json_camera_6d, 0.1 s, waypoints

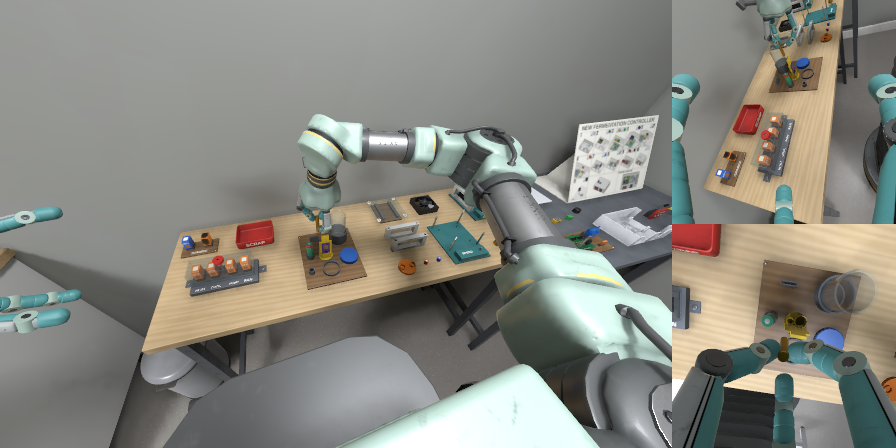R -48 -16 589, -12 52 84, 98 17 4, 19, tips 0 -12 147, 8 7 146, -25 15 146. L -373 68 299, 70 -11 71, 67 45 -59, 142, tips 0 82 147, 71 -41 147, -71 -41 147. Base. Camera 581, 0 -72 -70
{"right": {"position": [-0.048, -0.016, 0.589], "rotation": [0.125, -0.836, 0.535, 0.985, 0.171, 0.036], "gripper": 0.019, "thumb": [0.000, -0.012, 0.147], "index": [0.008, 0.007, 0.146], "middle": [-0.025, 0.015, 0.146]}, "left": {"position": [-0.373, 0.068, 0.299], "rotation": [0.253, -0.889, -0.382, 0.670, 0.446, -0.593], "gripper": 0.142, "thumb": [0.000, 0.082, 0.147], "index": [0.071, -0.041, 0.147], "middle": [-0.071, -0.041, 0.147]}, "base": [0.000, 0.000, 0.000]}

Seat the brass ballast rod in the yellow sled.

{"right": {"position": [-0.044, 0.009, 0.633], "rotation": [0.223, -0.819, 0.528, 0.971, 0.235, -0.046], "gripper": 0.005, "thumb": [0.000, -0.008, 0.145], "index": [0.003, 0.000, 0.141], "middle": [-0.026, 0.015, 0.147]}, "left": {"position": [-0.372, 0.068, 0.299], "rotation": [0.255, -0.888, -0.383, 0.670, 0.448, -0.592], "gripper": 0.142, "thumb": [0.000, 0.082, 0.147], "index": [0.071, -0.041, 0.147], "middle": [-0.071, -0.041, 0.147]}, "base": [0.000, 0.000, 0.000]}
